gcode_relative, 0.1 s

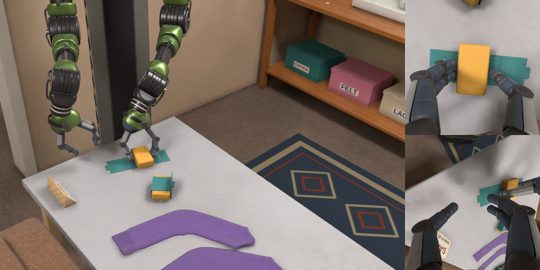R 555 -240 82, -2 42 -91, -4 90 42, 53, tips 0 -36 145, 12 34 146, -12 34 146. L 571 -64 23, 40 3 -92, 7 -100 0, 53, tips 0 36 145, 12 -35 147, -12 -34 146. Base. Camera 1815 -321 981, -77 29 -57, 33 94 4

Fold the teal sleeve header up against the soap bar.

T1 G91 G1 X0.0 Y0.0 Z0.0 A0.0 B0.0 C0.0 S52.9
T2 G91 G1 X0.0 Y0.0 Z5.4 A0.0 B0.0 C0.0 S64.5
T2 M100 (thumb) 0.0 1.8 0.0
T2 M100 (index) 0.0 -1.4 -0.1
T2 M100 (middle) 0.0 -2.7 0.4
